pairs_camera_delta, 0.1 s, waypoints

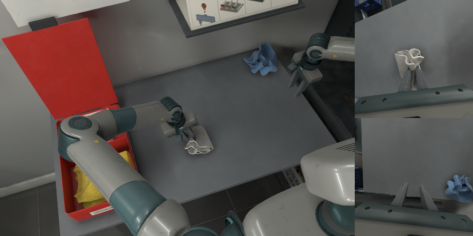R 484 -118 1224, 3 48 88, -31 -83 47, 40. L 55 85 1228, 33 44 84, -90 41 13, 13. Base. Camera 1126, -6 -55 -83

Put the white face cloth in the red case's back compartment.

R: position x=+0 y=+0 z=-1 | L: position x=+8 y=-31 z=-28 rotation rx=+0.1 ry=+0.6 rz=+0.1 grip=-13 | base forward=+0 left=+0 turn_left=+0.0
